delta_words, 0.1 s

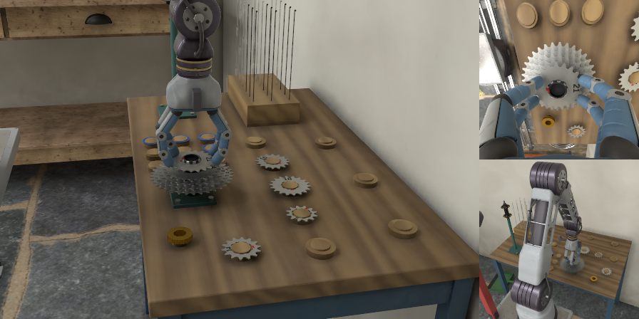R -77 432 946, -3 100 0, 98 3 18, 53, tips 19 -30 145, 18 39 146, -18 38 146, -18 -43 147. Base. Camera 519, 1 42 91, 100 -1 0

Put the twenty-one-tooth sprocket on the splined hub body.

R right 1 down 5 away 1 tipaway 0 close 15t500500500i500494499m500493499r500510499 B500500500
